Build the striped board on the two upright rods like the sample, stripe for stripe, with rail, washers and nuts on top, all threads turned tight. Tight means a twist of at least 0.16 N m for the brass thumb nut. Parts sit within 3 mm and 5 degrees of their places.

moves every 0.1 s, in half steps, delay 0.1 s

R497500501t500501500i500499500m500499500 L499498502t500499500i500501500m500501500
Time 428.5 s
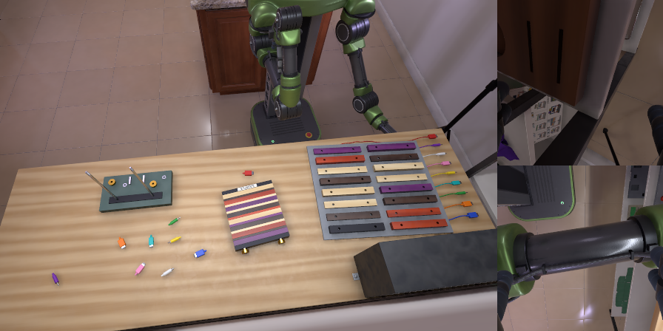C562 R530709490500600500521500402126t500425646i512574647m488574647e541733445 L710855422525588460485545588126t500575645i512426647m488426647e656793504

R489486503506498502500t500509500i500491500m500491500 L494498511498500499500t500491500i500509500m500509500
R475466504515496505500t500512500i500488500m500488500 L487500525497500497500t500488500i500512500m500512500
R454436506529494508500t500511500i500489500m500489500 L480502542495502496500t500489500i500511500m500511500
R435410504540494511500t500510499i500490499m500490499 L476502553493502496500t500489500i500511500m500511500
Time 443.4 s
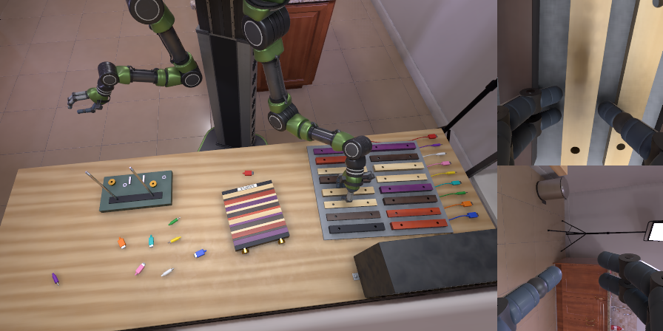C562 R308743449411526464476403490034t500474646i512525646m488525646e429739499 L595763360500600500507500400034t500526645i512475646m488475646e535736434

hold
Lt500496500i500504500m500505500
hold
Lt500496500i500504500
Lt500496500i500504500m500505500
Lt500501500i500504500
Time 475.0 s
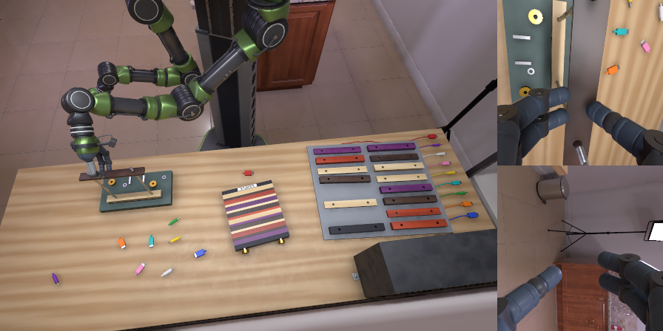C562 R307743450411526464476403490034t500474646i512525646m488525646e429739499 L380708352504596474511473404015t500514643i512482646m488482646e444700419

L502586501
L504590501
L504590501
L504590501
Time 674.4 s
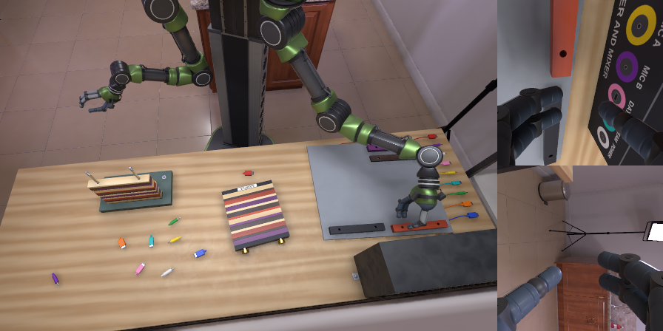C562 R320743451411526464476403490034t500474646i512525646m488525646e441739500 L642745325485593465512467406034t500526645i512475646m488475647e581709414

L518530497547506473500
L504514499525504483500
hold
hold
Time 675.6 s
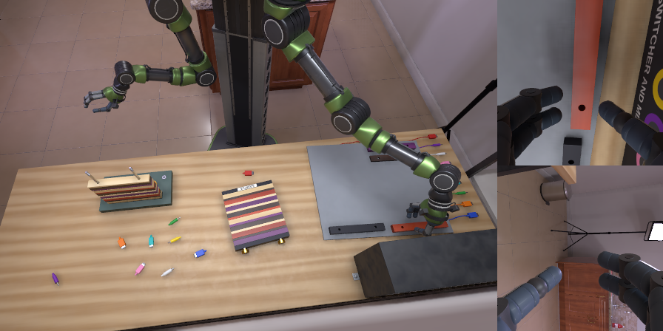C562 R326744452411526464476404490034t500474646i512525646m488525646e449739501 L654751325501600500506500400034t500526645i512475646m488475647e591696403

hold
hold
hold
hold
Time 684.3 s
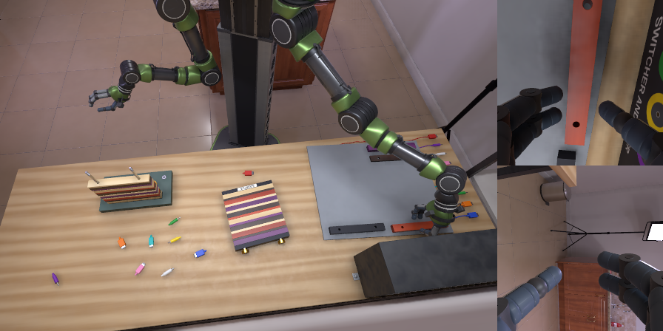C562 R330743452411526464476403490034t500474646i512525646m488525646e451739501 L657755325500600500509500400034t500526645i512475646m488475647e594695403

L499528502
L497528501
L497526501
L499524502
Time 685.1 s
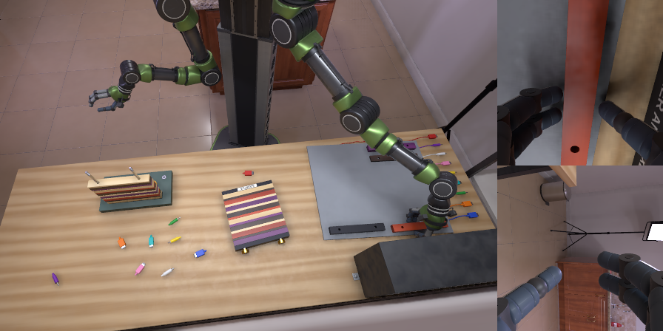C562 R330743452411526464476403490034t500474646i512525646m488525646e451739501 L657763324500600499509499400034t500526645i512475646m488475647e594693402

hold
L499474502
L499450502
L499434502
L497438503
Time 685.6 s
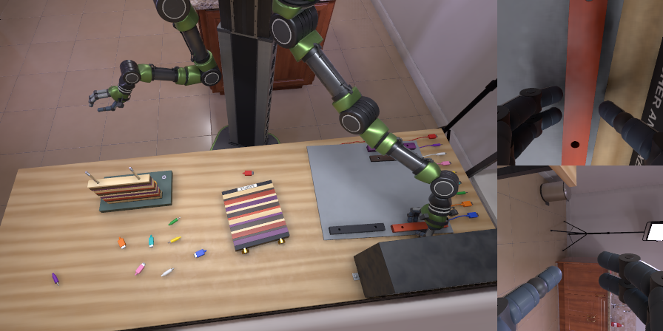C562 R330743452411526464476403490034t500474646i512525646m488525646e451739501 L658760324500600499509499400034t500526645i512475646m488475647e594694402

L497458503
L497478503
hold
hold
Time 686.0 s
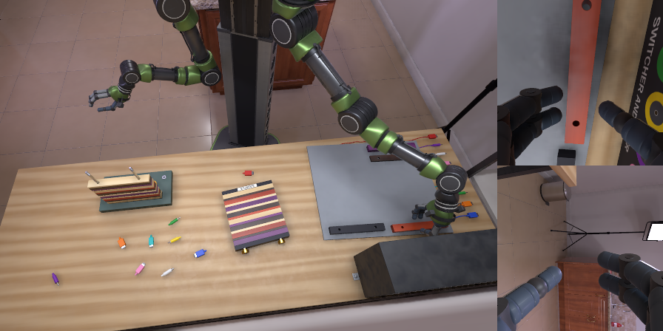C562 R330743452411526464476403490034t500474646i512525646m488525646e451739501 L657752324500600499509499400034t500526645i512475646m488475647e593695403

hold
L499508502
L499522502
L499530504502498501500
L499532504
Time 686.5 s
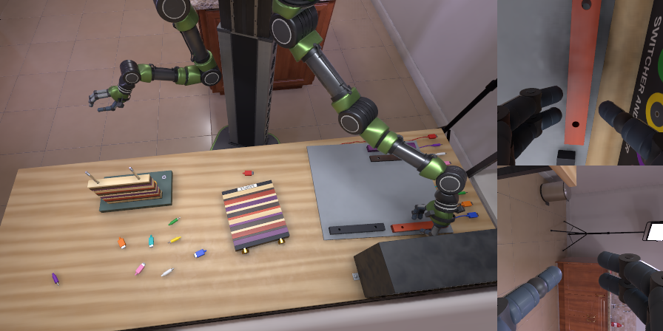C562 R330743452411526464476403490034t500474646i512525646m488525646e451739501 L657754324500600499509499400034t500526645i512475646m488475647e594695402

L497528503
L497526501
L497526501
L499524504
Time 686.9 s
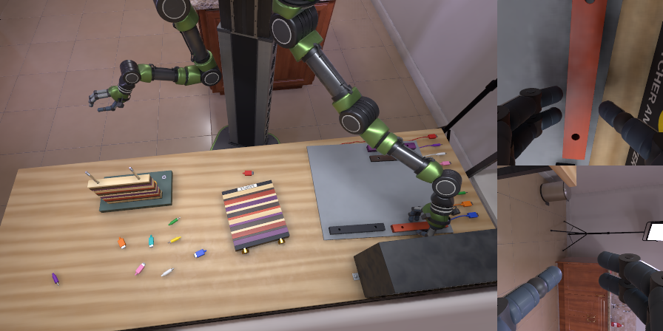C562 R330743452411526464476403490034t500474646i512525646m488525646e451739501 L657759324500600501510501400034t500526645i512475646m488475647e594694402

L499516504
hold
hold
hold
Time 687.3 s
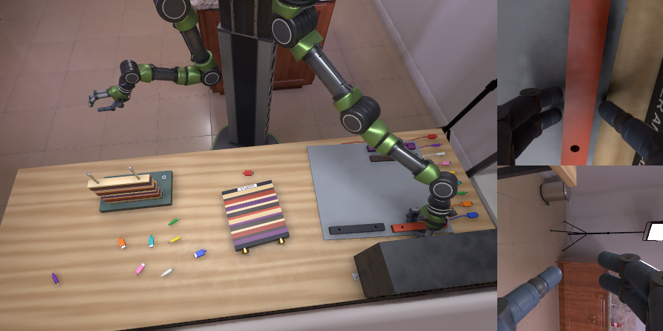C562 R330743452411526464476403490034t500474646i512525646m488525646e451739501 L657763324500600501510501400034t500526645i512475646m488475647e595692401

L499474502
L499452502
L497436503
L497438503
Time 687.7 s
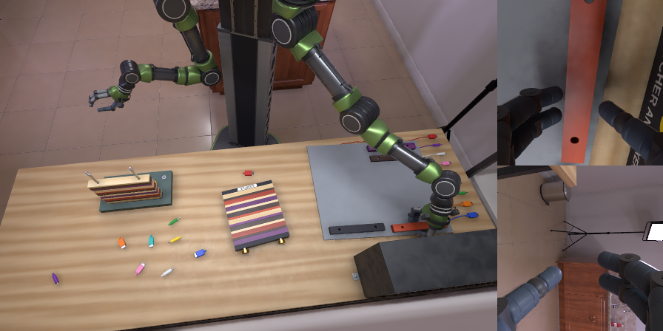C562 R330743452411526464476403490034t500474646i512525646m488525646e451739501 L657757324500600500510500400034t500526645i512475646m488475647e594694402

L497458503
L499478504
hold
hold
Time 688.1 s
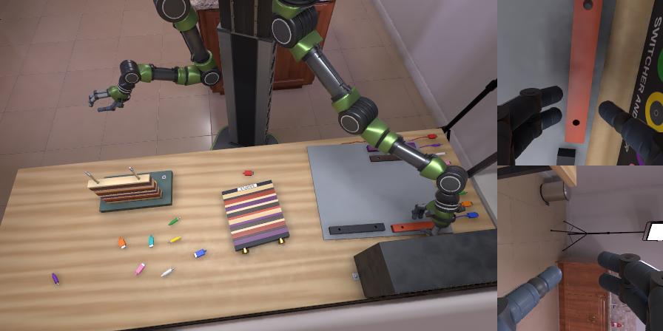C562 R330743452411526464476403490034t500474646i512525646m488525646e451739501 L657752324500600500510500400034t500526645i512475646m488475647e594695402

hold
hold
L497510501
L497522501
L497530501
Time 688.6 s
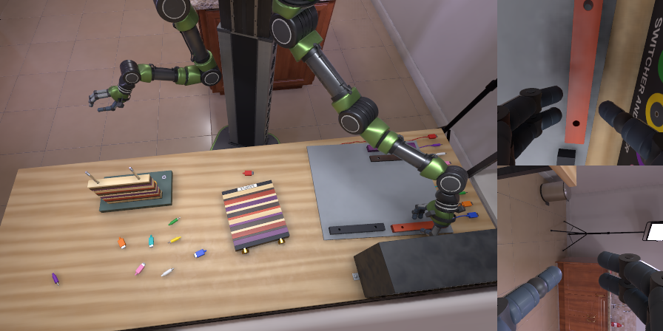C562 R330743452411526464476403490034t500474646i512525646m488525646e451739501 L657753324500600500510500400034t500526645i512475646m488475647e594694402

L497530501498500499500
L497528503
L499528504
L499528504
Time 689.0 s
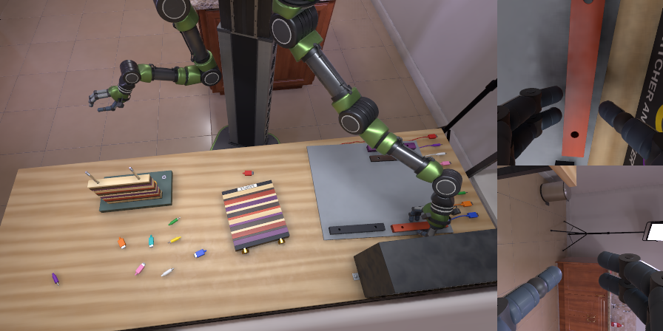C562 R330743452411526464476403490034t500474646i512525646m488525646e451739501 L657759324500600500510500400034t500526645i512475646m488475647e594694402

L499524502
L499516504
hold
hold
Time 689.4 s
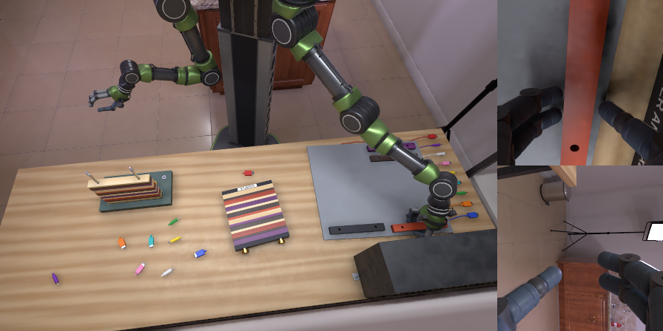C562 R330743452411526464476403490034t500474646i512525646m488525646e451739501 L657763324500600500510500400034t500526645i512475646m488475647e594693402

hold
hold
L499474502
L497450501
L497436501
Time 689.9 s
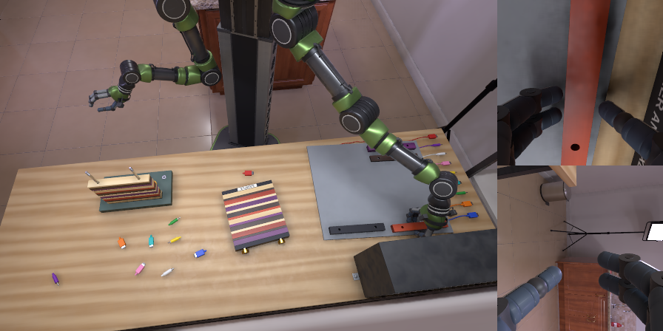C562 R330743452411526464476403490034t500474646i512525646m488525646e451739501 L657761324500600500510500400034t500526645i512475646m488475647e594694402

L497438503
L499458504
L499476504
hold
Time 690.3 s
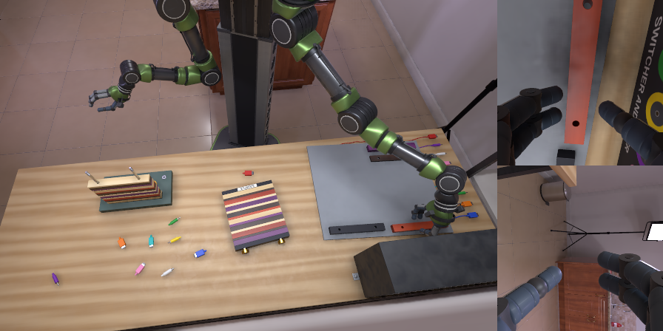C562 R330743452411526464476403490034t500474646i512525646m488525646e451739501 L657752324500600500510500400034t500526645i512475646m488475647e593695402

hold
hold
L497510501
L497524501
L499532502
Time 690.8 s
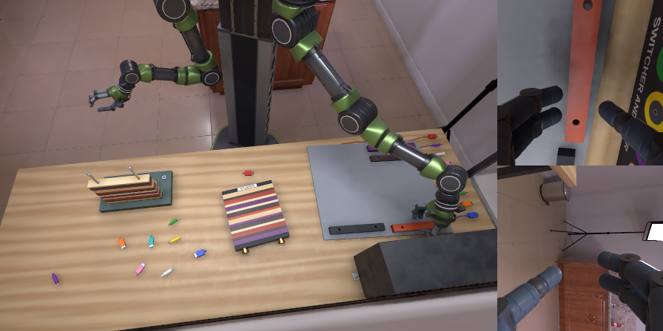C562 R330743452411526464476403490034t500474646i512525646m488525646e451739501 L657752324500600500510500400034t500526645i512475646m488475647e593695402

L499532502
L499528504
L499528504
L499526504
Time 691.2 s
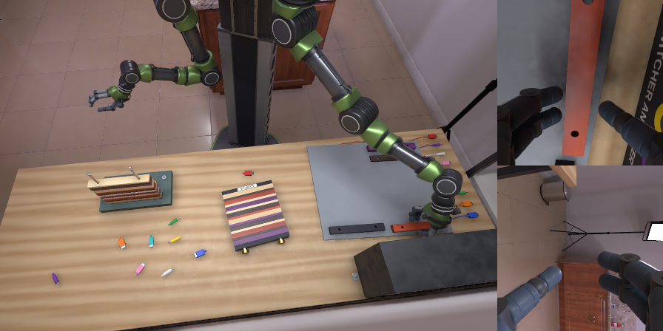C562 R330743452411526464476403490034t500474646i512525646m488525646e451739501 L657758324500600500510500400034t500526645i512475646m488475647e594694402

L499524502
L499516502
hold
hold
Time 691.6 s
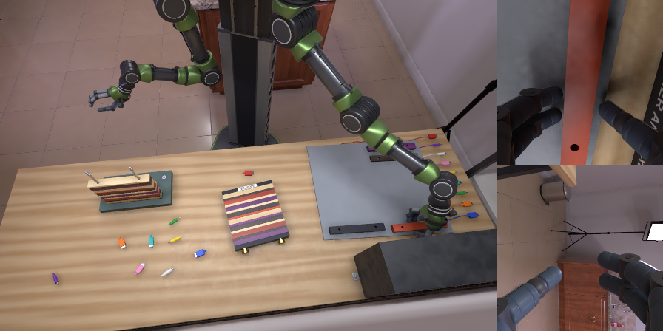C562 R330743452411526464476403490034t500474646i512525646m488525646e451739501 L657763324500600500510500400034t500526645i512475646m488475647e594693402

hold
L499472504
L497450503
L497434503
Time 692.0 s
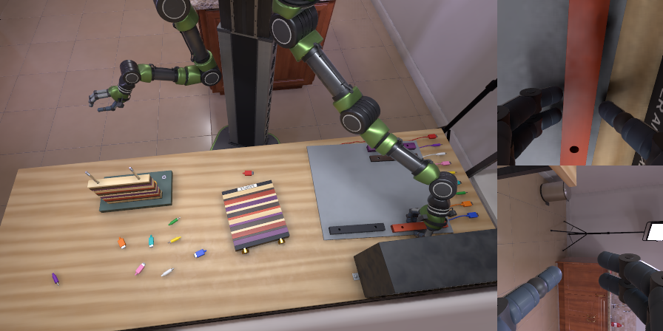C562 R330743452411526464476403490034t500474646i512525646m488525646e451739501 L657762324500600500510500400034t500526645i512475646m488475647e594693402

L497438503
L499458504
L499478502
L499490502
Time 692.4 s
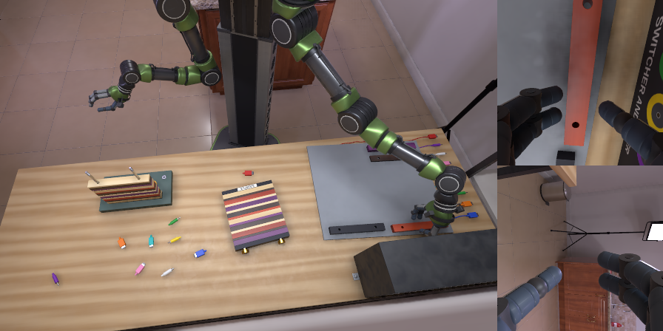C562 R330743452411526464476403490034t500474646i512525646m488525646e451739501 L657753324500600500510500400034t500526645i512475646m488475647e593695402

hold
hold
hold
L497510503
L497524503
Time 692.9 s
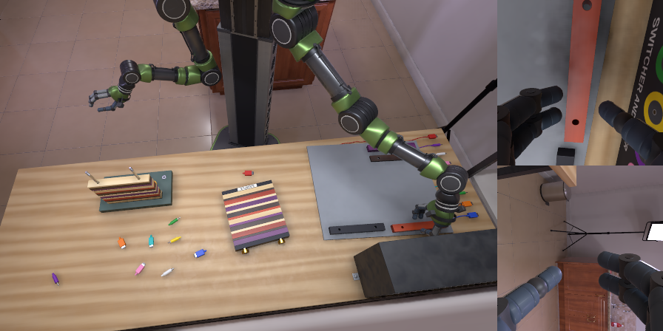C562 R330743452411526464476403490034t500474646i512525646m488525646e451739501 L657752324500600500510500400034t500526645i512475646m488475647e594695402

L497532503
L499532504
L499528504500502500500
L499528504
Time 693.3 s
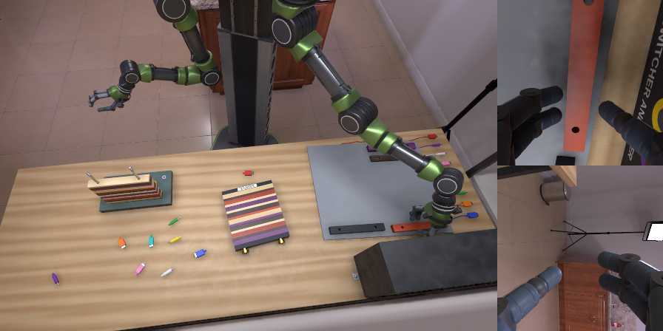C562 R330743452411526464476403490034t500474646i512525646m488525646e451739501 L657757324500600500510500400034t500526645i512475646m488475647e594695402

L499526504
L499526502
L499516502
hold
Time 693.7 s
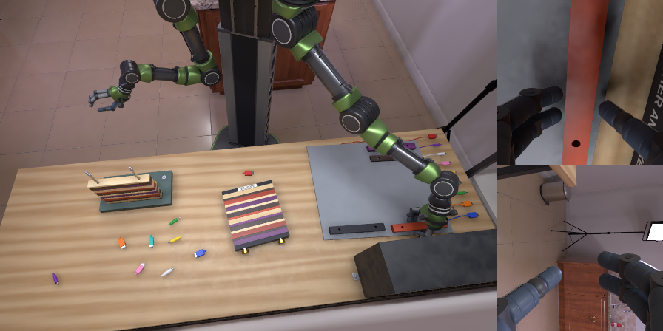C562 R330743452411526464476403490034t500474646i512525646m488525646e451739501 L657762325500600500509500400034t500526645i512475646m488475647e594693402

hold
hold
L499474504
L497450503
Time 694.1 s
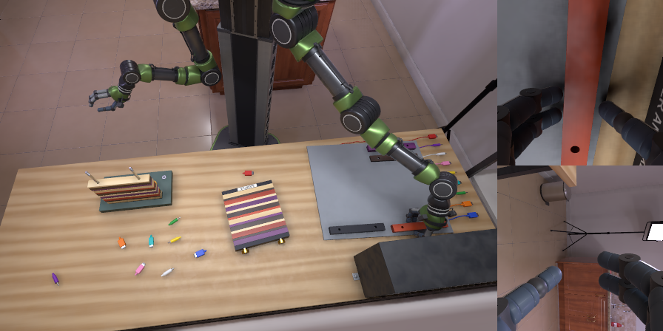C562 R330743452411526464476403490034t500474646i512525646m488525646e451739501 L657763324500600500509500400034t500526645i512475646m488475647e595692401

L497436503
L497438503
L497458503
L499476502
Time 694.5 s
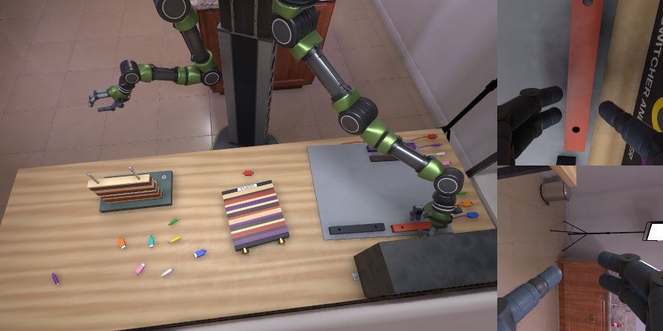C562 R330743452411526464476403490034t500474646i512525646m488525646e451739501 L657755324500600500509500400034t500526645i512475646m488475647e594695402

hold
hold
hold
L499510504500498500500
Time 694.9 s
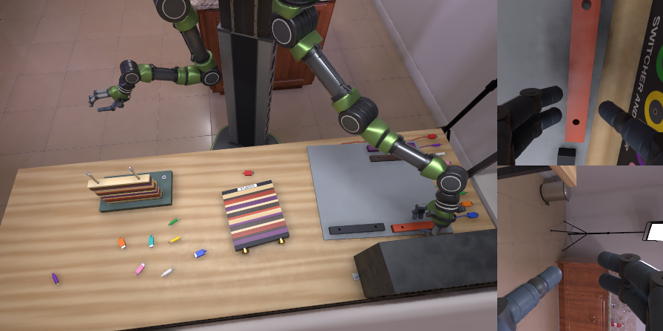C562 R330743452411526464476403490034t500474646i512525646m488525646e451739501 L657752324500600500509500400034t500526645i512475646m488475647e594695402

L499524504
L499532504
L499532504
L499528504
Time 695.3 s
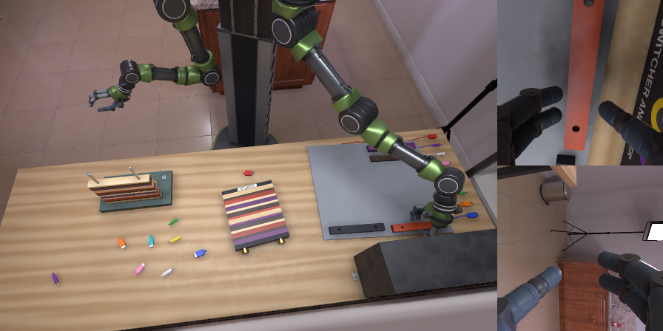C562 R330743452411526464476403490034t500474646i512525646m488525646e451739501 L657756324500600500510500400034t500526645i512475646m488475647e594694402

L499528504
L499526502
L499524502
L497516501
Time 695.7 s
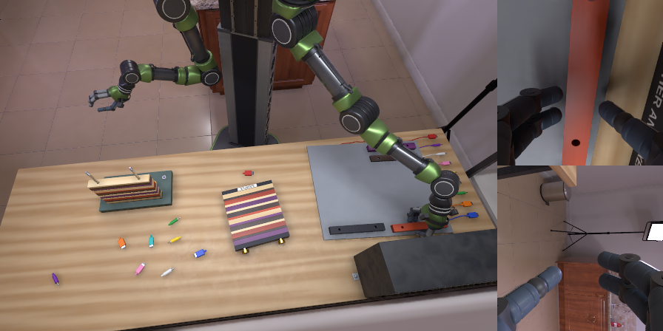C562 R330743452411526464476403490034t500474646i512525646m488525646e451739501 L657762325500600500510500400034t500526645i512475646m488475647e594693402

hold
hold
hold
hold
L499472502
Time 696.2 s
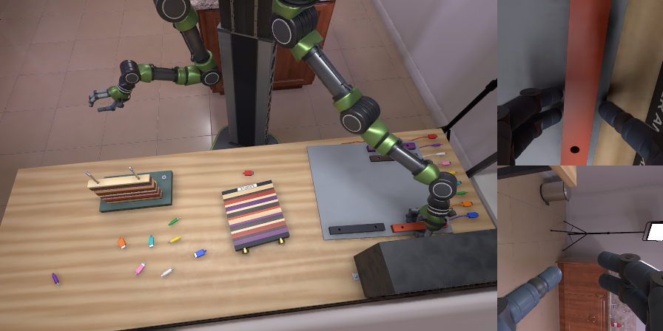C562 R330743452411526464476403490034t500474646i512525646m488525646e451739501 L657763324500600500510500400034t500526645i512475646m488475647e594693401

L499450504
L499434504
L499436504
L497456503
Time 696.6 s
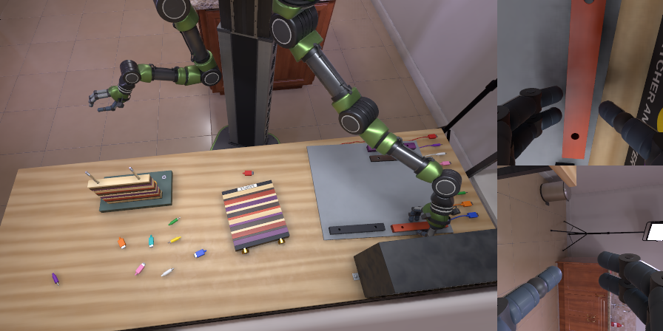C562 R330743452411526464476403490034t500474646i512525646m488525646e451739501 L657757324500600500510500400034t500526645i512475646m488475647e594695402

hold
L497492503
hold
hold
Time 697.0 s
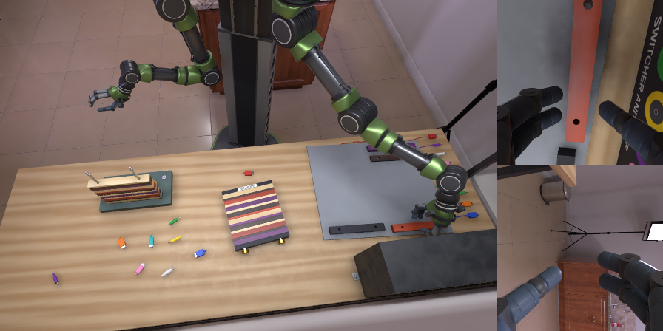C562 R330743452411526464476403490034t500474646i512525646m488525646e451739501 L657752324500600500510500400034t500526645i512475646m488475647e593695402

hold
L499510502
L499524502
L499532502
L499532502
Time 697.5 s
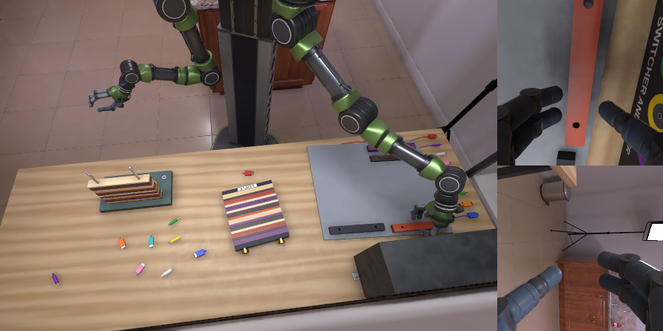C562 R330743452411526464476403490034t500474646i512525646m488525646e451739501 L657754324500600500510500400034t500526645i512475646m488475647e594695402

L499528502
L501526503
L499526504
L499524504
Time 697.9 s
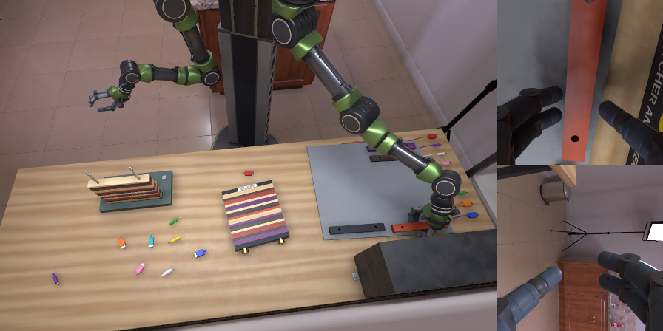C562 R330743452411526464476403490034t500474646i512525646m488525646e451739501 L657760324500600500510500400034t500526645i512475646m488475647e594693402

L499516504
hold
hold
hold
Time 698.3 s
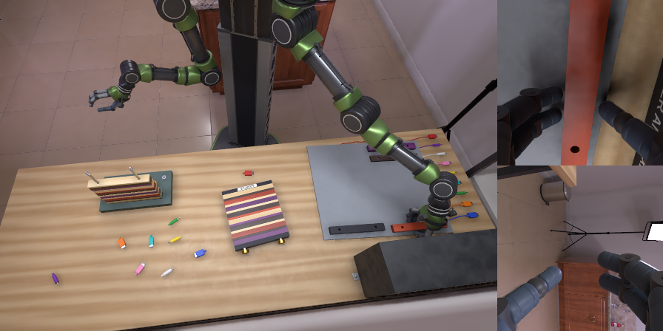C562 R330743452411526464476403490034t500474646i512525646m488525646e451739501 L658763324500600500510500400034t500526645i512475646m488475647e595692401

L497474501
L497452501
L497436501
L497438503
L499458504
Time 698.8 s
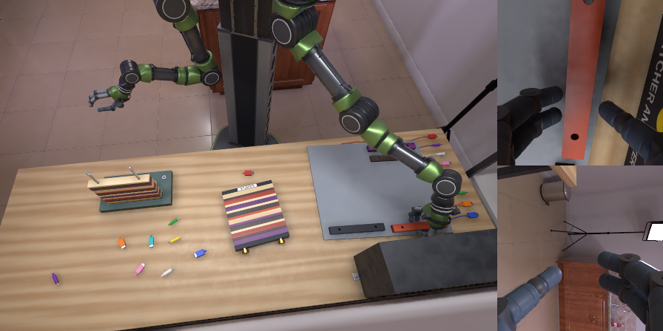C562 R330743452411526464476403490034t500474646i512525646m488525646e451739501 L658757324500600500510500400034t500526645i512475646m488475647e594694402

L499478504
L499492504
hold
hold
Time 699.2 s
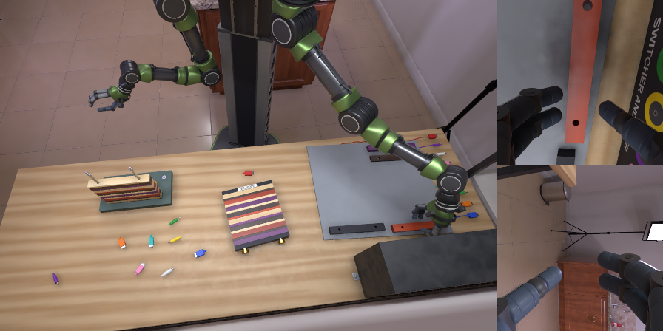C562 R330743452411526464476403490034t500474646i512525646m488525646e451739501 L657752324500600500510500400034t500526645i512475646m488475647e594695402

hold
L497510501
L497522501
L497530501
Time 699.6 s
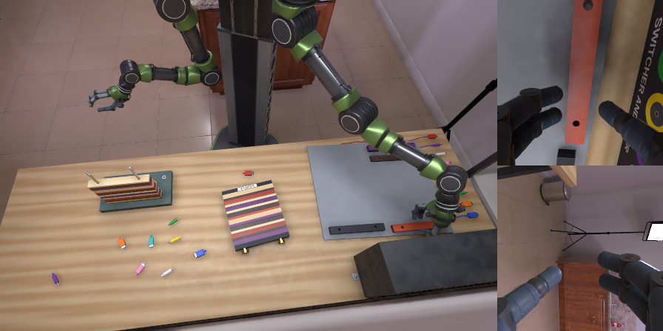C562 R330743452411526464476403490034t500474646i512525646m488525646e451739501 L657753324500600500510500400034t500526645i512475646m488475647e594695402

L499530504499500497500
L499528504
L499528504
L497526501
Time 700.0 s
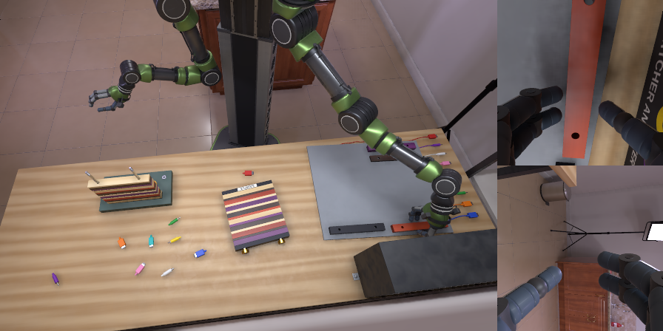C562 R330743452411526464476403490034t500474646i512525646m488525646e451739501 L657759324501600500510500400034t500526645i512475646m488475647e594695402

L497526501
L499516504500500500500
L499506504
hold
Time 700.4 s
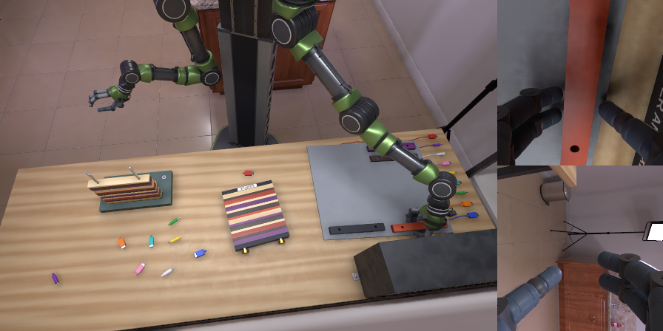C562 R330743452411526464476403490034t500474646i512525646m488525646e451739501 L657763324501600500510500400034t500526645i512475646m488475647e594694402

hold
L499474502
L497450501
L497436501
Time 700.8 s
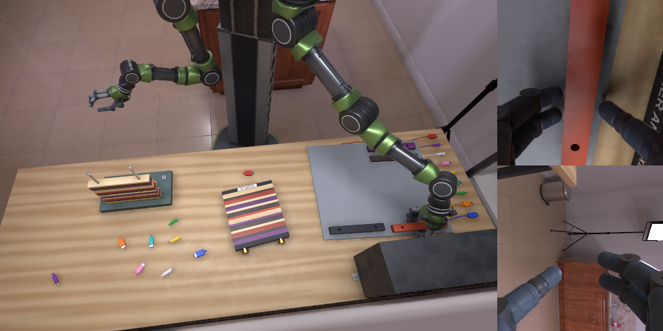C562 R330743452411526464476403490034t500474646i512525646m488525646e451739501 L657761324501600500510500400034t500526645i512475646m488475647e594694402

L497438503
L499458504
L499476504
hold
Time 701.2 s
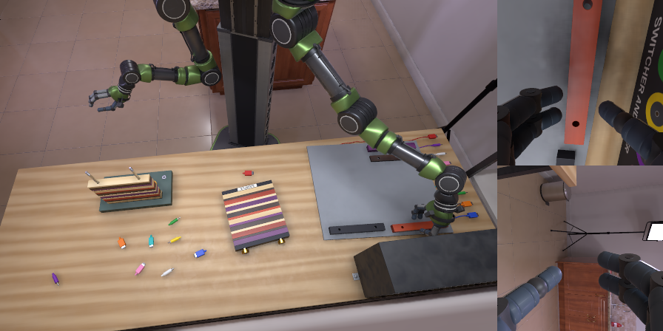C562 R330743452411526464476403490034t500474646i512525646m488525646e451739501 L657752324501600500510500400034t500526645i512475646m488475647e593696402

hold
hold
L499510502
L499524502
L499532502
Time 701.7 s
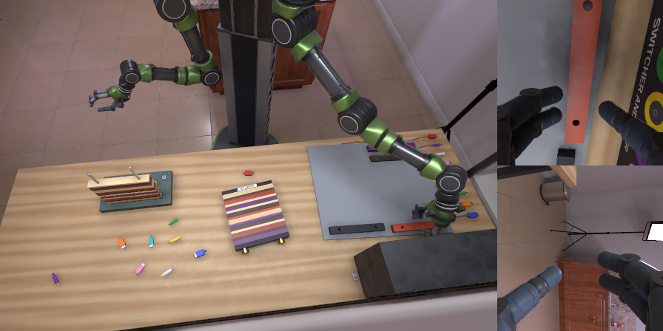C562 R330743452411526464476403490034t500474646i512525646m488525646e451739501 L657752324501600500510500400034t500526645i512475646m488475647e593695402

L499530504499500502500
L499528504
L499528504
L497528503
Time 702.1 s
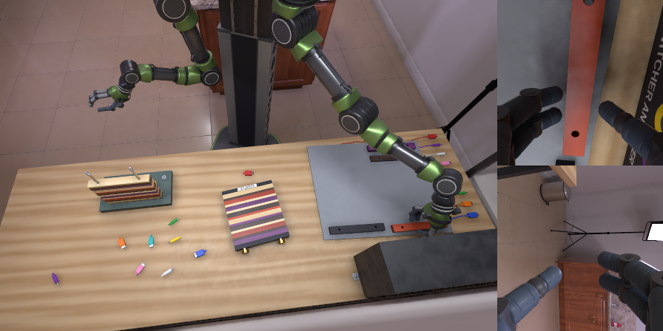C562 R330743452411526464476403490034t500474646i512525646m488525646e451739501 L657758324500600500510500400034t500526645i512475646m488475647e594694402

L497524501
L497516501
hold
L499500504
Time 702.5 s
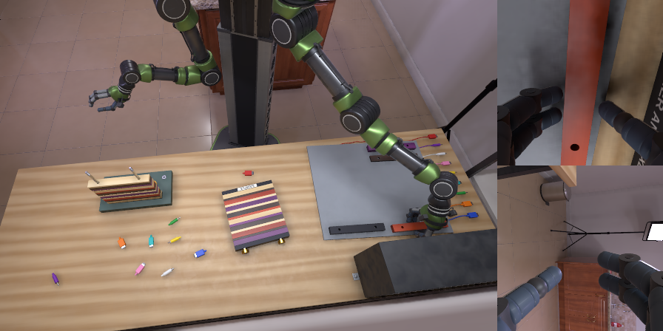C562 R330743452411526464476403490034t500474646i512525646m488525646e451739501 L657763324500600500510500400034t500526645i512475646m488475647e595693401

hold
hold
L499474502
L499450502
L497434503
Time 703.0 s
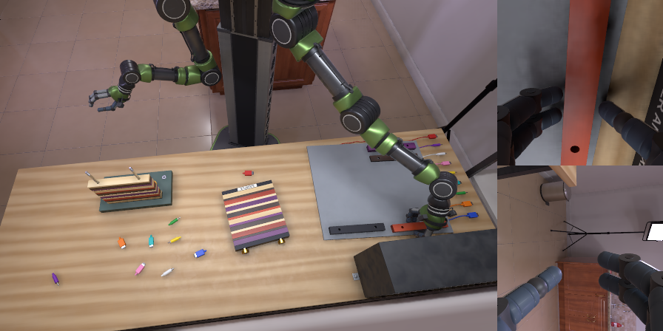C562 R330743452411526464476403490034t500474646i512525646m488525646e451739501 L657762324500600500510500400034t500526645i512475646m488475647e594693402

L497436503
L497456503
hold
hold
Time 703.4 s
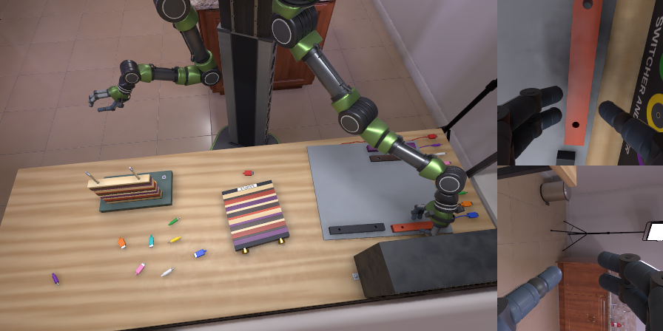C562 R330743452411526464476403490034t500474646i512525646m488525646e451739501 L657752324500600500510500400034t500526645i512475646m488475647e594695402

hold
hold
L499510504
L499522504
